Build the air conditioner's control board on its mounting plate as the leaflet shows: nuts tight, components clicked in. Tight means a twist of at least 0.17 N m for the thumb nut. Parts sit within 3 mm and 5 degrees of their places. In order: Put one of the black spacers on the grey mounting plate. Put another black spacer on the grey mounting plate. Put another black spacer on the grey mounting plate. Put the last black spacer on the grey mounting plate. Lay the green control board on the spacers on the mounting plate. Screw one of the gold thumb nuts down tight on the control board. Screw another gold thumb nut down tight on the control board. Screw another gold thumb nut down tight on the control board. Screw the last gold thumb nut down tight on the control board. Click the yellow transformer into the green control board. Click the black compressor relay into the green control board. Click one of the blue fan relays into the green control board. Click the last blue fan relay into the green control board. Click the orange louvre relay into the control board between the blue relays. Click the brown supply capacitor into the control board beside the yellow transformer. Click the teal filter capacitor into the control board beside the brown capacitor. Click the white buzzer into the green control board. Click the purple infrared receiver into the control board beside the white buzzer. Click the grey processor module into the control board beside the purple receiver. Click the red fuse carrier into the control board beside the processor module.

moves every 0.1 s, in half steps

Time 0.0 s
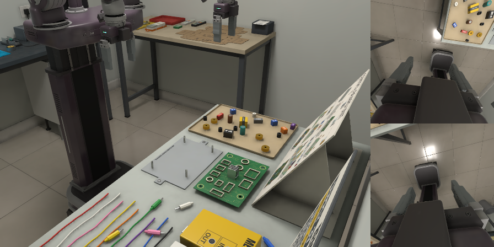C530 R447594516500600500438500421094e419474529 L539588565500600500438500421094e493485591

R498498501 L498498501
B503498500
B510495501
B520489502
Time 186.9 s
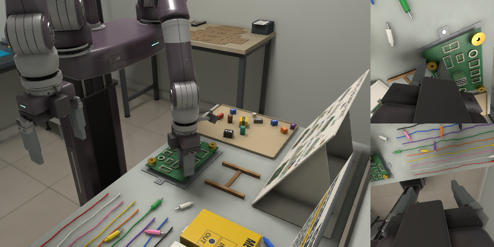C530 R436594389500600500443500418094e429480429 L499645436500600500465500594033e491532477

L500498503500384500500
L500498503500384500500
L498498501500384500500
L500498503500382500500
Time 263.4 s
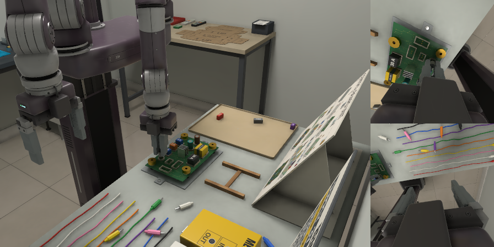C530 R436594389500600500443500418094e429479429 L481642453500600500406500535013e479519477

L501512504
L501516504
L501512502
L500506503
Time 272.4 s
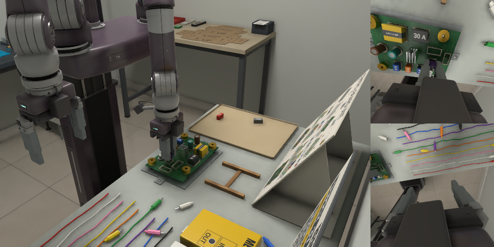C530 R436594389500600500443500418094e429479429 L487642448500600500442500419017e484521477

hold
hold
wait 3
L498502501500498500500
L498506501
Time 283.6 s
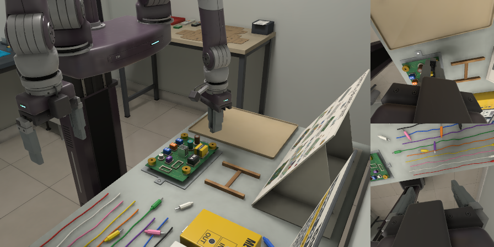C530 R436594389500600500443500418094e429479429 L520633469501600501555500416013e508510491

L410494422498464501500
L410496422498464501500
L410498422500462503500
L415506425500464503500
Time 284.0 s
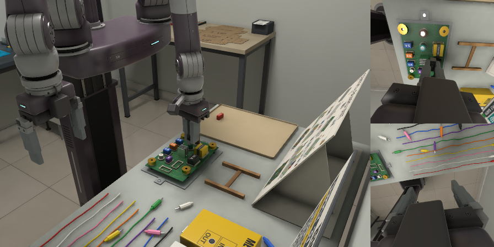C530 R436594389500600500443500418094e429479429 L502632452501600501575500434013e493512482

L439528448498478501500
L465548471
L487546489
L497532500
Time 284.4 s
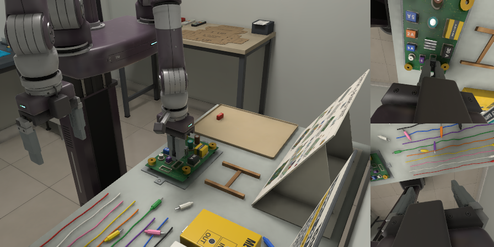C530 R436594389500600500443500418094e429479429 L493639444500600501581500442013e488522478

L500514503
hold
hold
hold
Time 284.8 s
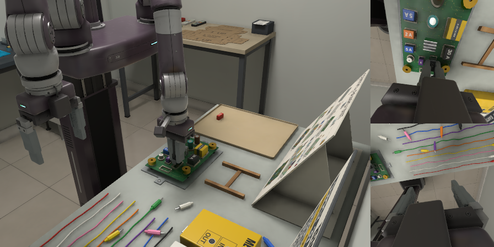C530 R436594389500600500443500418094e429479429 L493642444500600501581500442013e488523477

hold
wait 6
L500504503498498501500
L500510500
L500514500
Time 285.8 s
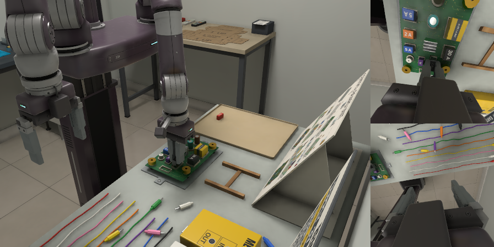C530 R436594389500600500443500418094e429479429 L493643444500600500582500442013e488524477

L500514503
hold
hold
hold
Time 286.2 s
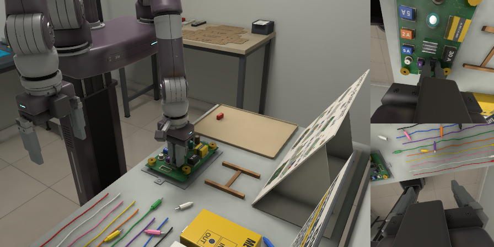C530 R436594389500600500443500418094e429479429 L493645444500600500582500442013e488526477

L500500503
L500502503
L500510503
L500518503
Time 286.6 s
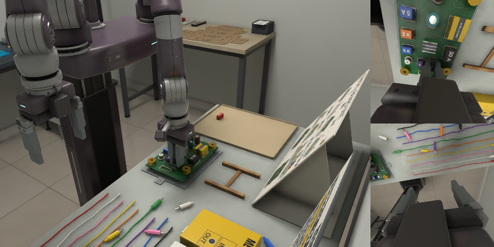C530 R436594389500600500443500418094e429479429 L493645444500600500582500442013e488526477

L500520503
hold
hold
L500506503
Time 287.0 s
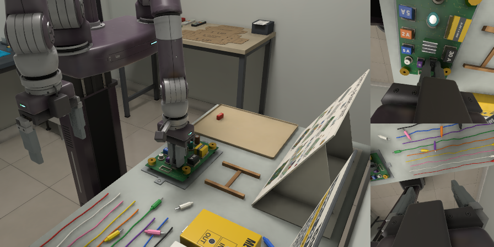C530 R435594390500600500443500418094e429480429 L493645444500600500582500442013e488527476

L501498504
L501496504
hold
hold
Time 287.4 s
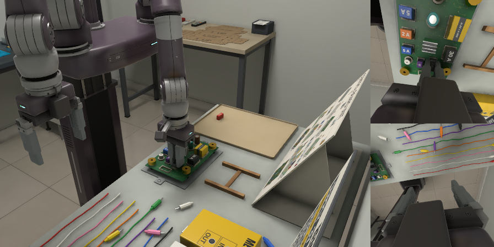C530 R436594389500600500443500418094e429479429 L493645444500600500582500442013e488526477

hold
L500498503
hold
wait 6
L500498503500500500510
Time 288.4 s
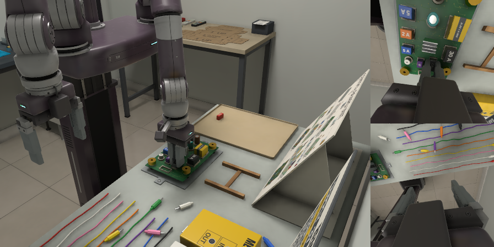C530 R436594389500600500443500418094e429479429 L493645444500600500582500442013e488526477

hold
hold
hold
hold
L500482503
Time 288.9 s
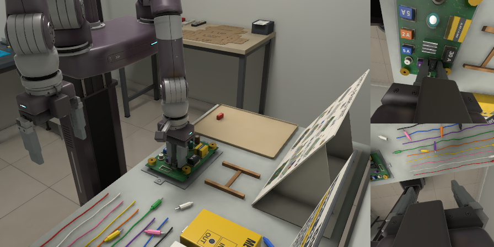C530 R436594389500600500443500418094e429479429 L493645444500600500582500442023e488526477

L501456504
L511440526500510500500
L527438559500526500500
L542458588500544500500
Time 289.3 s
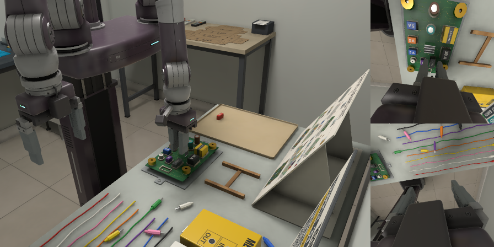C530 R436594389500600500443500418094e429479429 L496635449500600500576500436023e490515481

L554484604500560500500
L557502612502570499500
L557506614502574499500
L558506616502574499500
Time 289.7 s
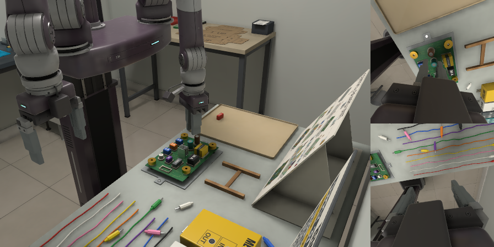C530 R436594389500600500443500418094e429479429 L507633472500600499538500408023e501508489

L558506616502574499500
L556506617502574499500
L557506614502574499500
L560506612502574499500
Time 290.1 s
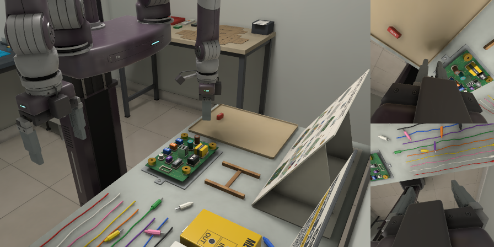C530 R436594389500600500443501418094e429479429 L519635496500600499485499401023e515508502

L558508613502574499500
L552514601502566499500
L543522578503554498500
L531524554503534498500
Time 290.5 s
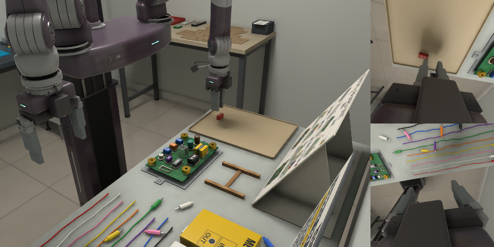C530 R436594390500600500443500418094e429480429 L528637514499600499445499417023e523511521

L518520536502516499500
L509512520
hold
hold
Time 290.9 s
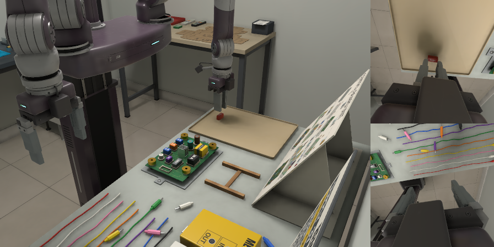C530 R436594389500600500443500418094e429480429 L532641521499600500436499423023e525514525

hold
hold
L500500503500500500517
hold
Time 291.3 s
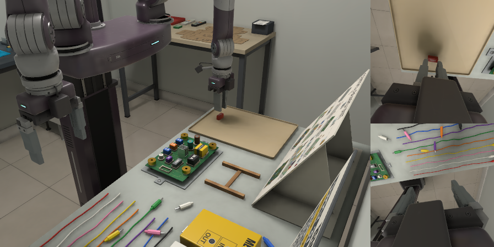C530 R436594389500600500443500418094e429480429 L532641521500600500436500423023e525514525

hold
hold
L498502501
L498518501
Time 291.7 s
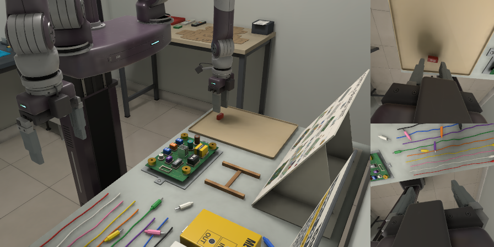C530 R436594389500600500443500418094e429480429 L532642521500600500436500423040e525515525

L498534501
L500536500
L498526501
L498514501
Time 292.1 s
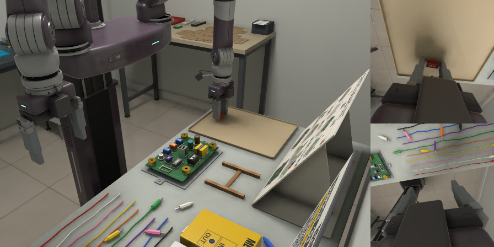C530 R436594389500600500443500418094e429480429 L532649521499600500436500423040e525522525

hold
L500498503
hold
L500498503500500500460
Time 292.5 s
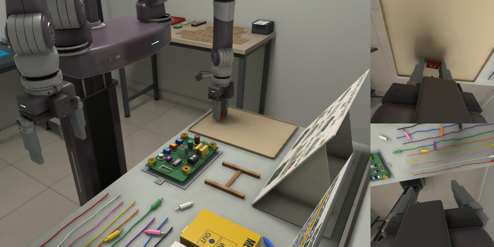C530 R436594389500600500443500418094e429480429 L532649521500600500436500423040e525522525

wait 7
L500500500
hold
L498496501
L498476501e482478506
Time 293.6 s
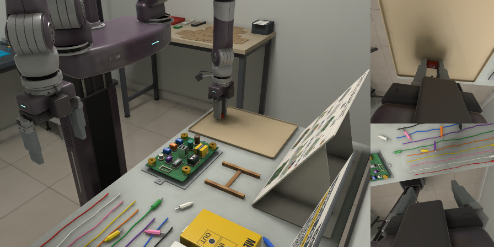C530 R436594389500600500443500418094e429480429 L532649521500600500436500423029e525522525

Re500500497 L496450498e479454505
Re500502500 L480434472500512500500e466440487
Re500504503 L464434442498528501500e451440466
L449456414498544501500
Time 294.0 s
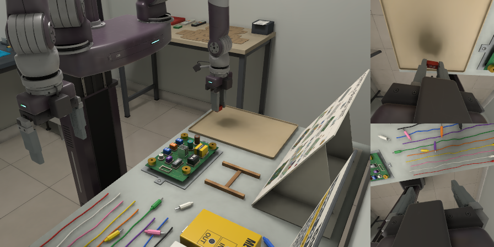C530 R436594390500600500443500418094e429480429 L529637515501600500429501430029e517511523

L437480397501554502500
L434492390501560502500
L433494388498562501500
L431494389497562502500
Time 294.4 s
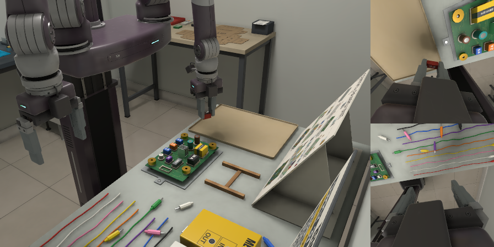C530 R436594389500600500443500418094e429480429 L517634495501600501409501460029e505509507

L431494392497562502500
L433494391498562501500
L431494389498562501500
L433494391500562503500
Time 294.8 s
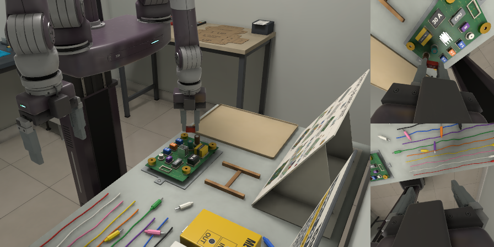C530 R436594389500600500443500418094e429480429 L502633469501600501400501509029e493512496

L434494390498560501500
L434496390498560501500
L438502395498558501500
L453524423498542501500
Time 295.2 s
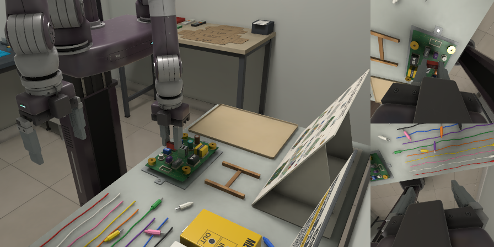C530 R436594389500600500443500418094e429480429 L488633445500600501414500551029e483519486

L473548455497520500500
L489548481
L498534497
L501518502
